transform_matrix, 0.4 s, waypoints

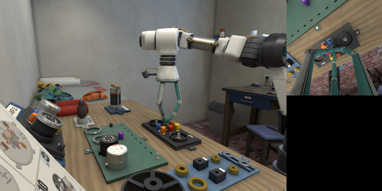R 472 -190 907, 0 0 -100, -79 -61 0, 0, tips 0 -7 200, 6 3 201, -5 3 201. Camera 746 386 1126, -30 -93 -20, -95 30 1
matrix: 0.614 -0.789 -0.002 0.472 -0.789 -0.614 -0.003 -0.190 0.001 0.003 -1.000 0.907; gripper: 0.000; thumb: 0.000 -0.007 0.200; index: 0.006 0.003 0.201; middle: -0.005 0.003 0.201

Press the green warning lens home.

matrix: 0.623 -0.782 -0.001 0.471 -0.782 -0.623 -0.005 -0.189 0.003 0.005 -1.000 0.886; thumb: 0.000 -0.001 0.198; index: -0.004 -0.002 0.197; middle: 0.004 -0.002 0.197
